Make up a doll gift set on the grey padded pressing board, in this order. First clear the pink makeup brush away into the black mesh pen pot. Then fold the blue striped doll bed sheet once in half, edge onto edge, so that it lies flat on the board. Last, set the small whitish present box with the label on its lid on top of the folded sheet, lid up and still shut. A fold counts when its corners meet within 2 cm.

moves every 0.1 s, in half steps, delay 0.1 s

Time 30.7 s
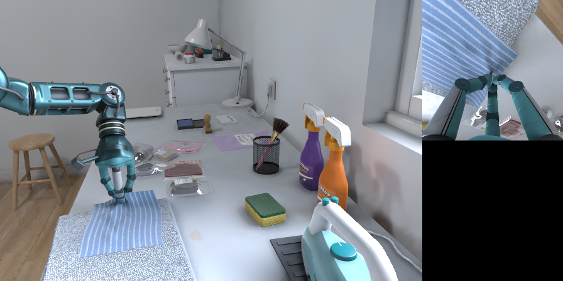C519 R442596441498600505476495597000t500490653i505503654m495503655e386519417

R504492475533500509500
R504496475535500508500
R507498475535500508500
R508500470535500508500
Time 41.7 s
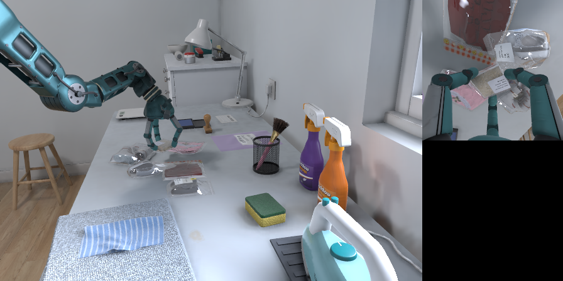C519 R458589514501600501401501515058t500461653i529517652m465520653e408538459

R491478376498526501500m506494498
R492484375498528501500i500499500m506494499
R491490373498530501500m506494499
R491492373498530501500m505494499
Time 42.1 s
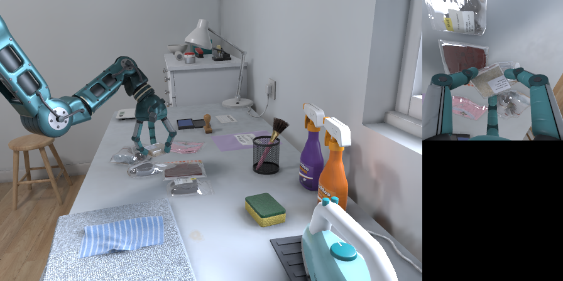C519 R456585491501600501405500532059t500461653i529517652m465520653e404545446

R491494373498530501500m506494498
R491494376498530501500m506494498
R491494376498530501500m505494498
R492494375498530501500m505494498
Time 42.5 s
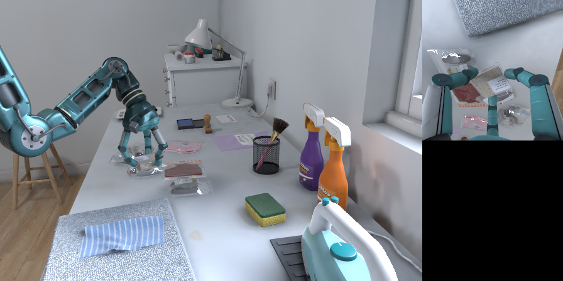C519 R454583462500600501416500554059t500461653i529517652m465520653e396551428

R492494375498528501500i500499500m505494499
R492494378497526499500m505494499
R490496383497522499500m505494499
R491500389497520499500i500499500m506494499
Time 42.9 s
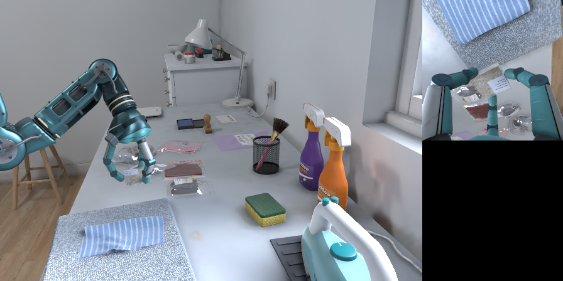C519 R451582436500600501427499569059t500461653i529517652m465520653e387553418

R493508400498516501500i500499500m506494499
R495514408500512500500i500499500m506494499
R495520420499506498500i500499500m505494498
R497528430i500499500m505494498
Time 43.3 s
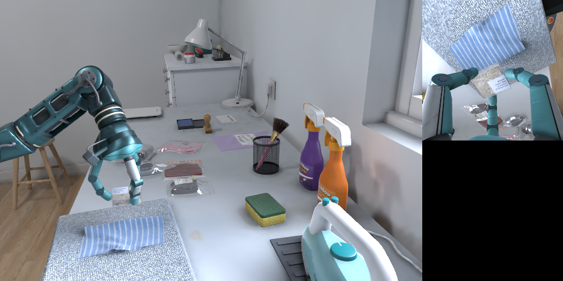C519 R450584416500600501434499575059t500461653i529517652m465520653e379553415

R497536446i500499500m505494498
R497538463i497498499m506494499
R498540476m506494499
R499536487i499499500m505494499
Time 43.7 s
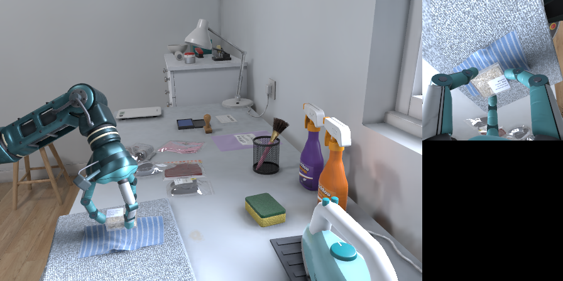C519 R449592407500600501434499575058t500461653i529517652m465520653e374552415

R499530494m505494499
R499522498m505494499
R500512500m506494499
Rm506494498
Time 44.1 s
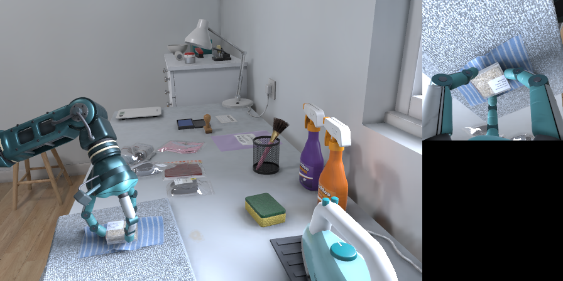C519 R449597406500600501434500575059t500461653i529517652m465520653e373552415

Rm506494498
Rm505494498
Rt500504499m504495499
Rt500501500i499500500m501498500
R500498500t500499500i501500500m499500500
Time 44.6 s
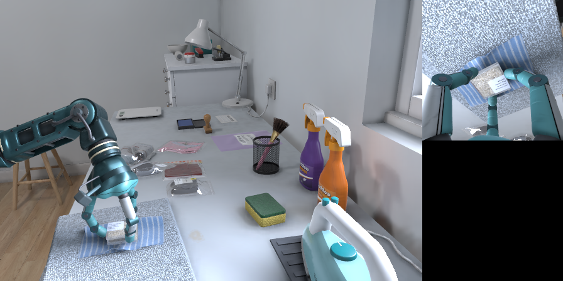C519 R449597407500600500434500575059t500461653i529517652m465520653e373552415

R500494500t500499500i501501500
R502488499t500498500i502501500m499501500
R502478499t500498500i503502500m498501500
R500466500t500495500i507504500m495503500
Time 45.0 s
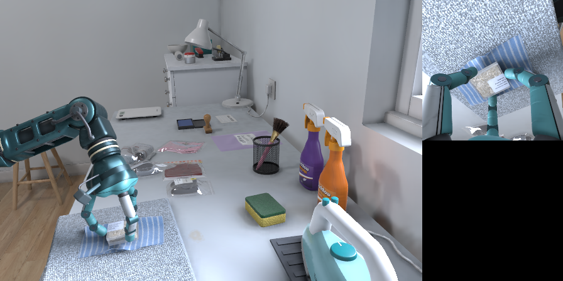C519 R449595406500600500434500575063t500458653i530518652m464521653e373552415

R500450500t500490500i513507500m491505500
R500440500t500491500i512507500
R500438500
R500440500
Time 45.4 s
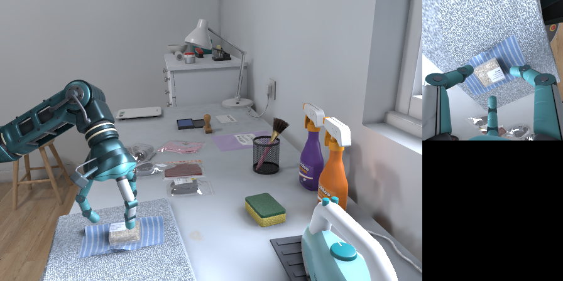C519 R449584406501600501434500575084t500449653i543525652m456526653e377553416

R500450500i502501500
R500462500
R498482501
R500494500
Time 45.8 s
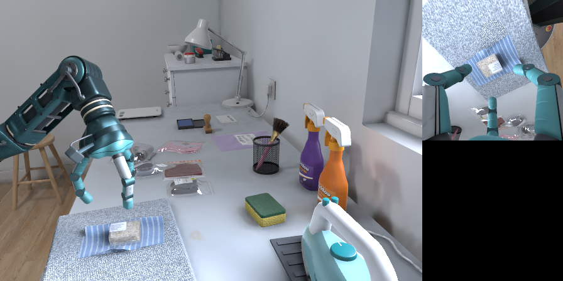C519 R449575406501600500434500575087t500448653i545526652m455526653e382553416

hold
hold
hold
hold
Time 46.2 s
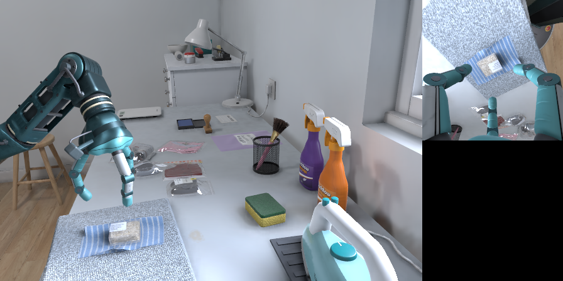C519 R449575406500600500434500575087t500448653i545526652m455526653e382553416

hold
hold
hold
hold
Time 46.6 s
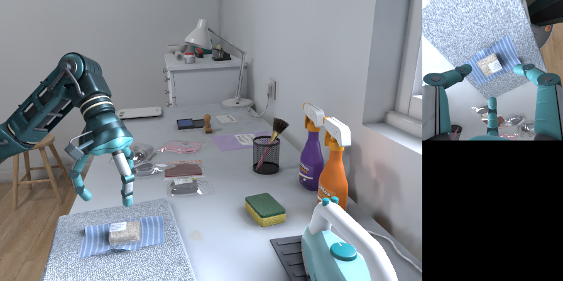C519 R449575406500600500434500575087t500448653i545526652m455526653e382553416

done
